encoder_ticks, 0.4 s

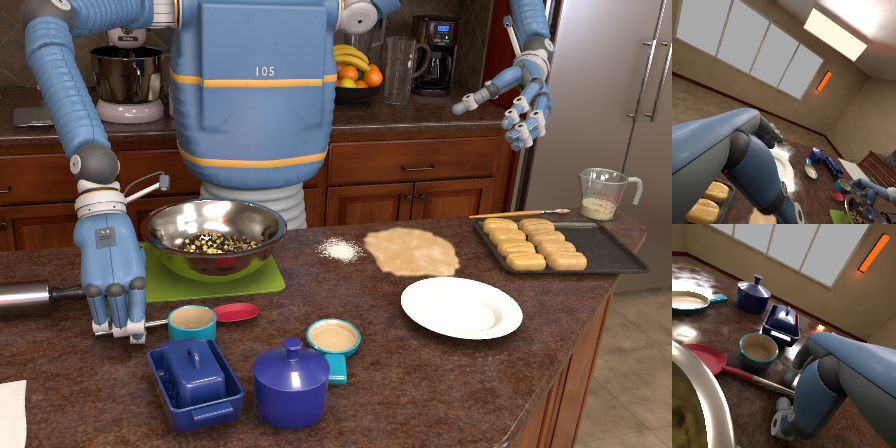R joints 95 37 48 62 97 22 -143, 904 -409 917, 1 12 -99, 100 -6 0, 14, tips 29 47 176, 31 103 178, 11 70 120, -19 65 107. L joints 151 51 -5 105 64 -32 -68, 697 374 1243, 15 -86 -49, -99 -14 -4, 154, tips 26 17 196, 37 -167 198, 7 -168 200, -22 -169 194. Torso joints 394. Camera 2063 -459 1643, -86 31 -40, 31 95 6
3131,2464,2590,2753,3155,2297,417,14,29,47,176,31,103,178,11,70,120,-19,65,107,3771,2629,1988,3246,2771,1688,1269,154,26,17,196,37,-167,198,7,-168,200,-22,-169,194,394

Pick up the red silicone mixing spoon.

3134,2462,2585,2753,3151,2298,429,5,30,52,176,33,95,179,11,70,120,-19,65,106,3770,2629,1989,3246,2772,1689,1269,154,26,17,196,37,-167,199,7,-168,200,-22,-169,194,394
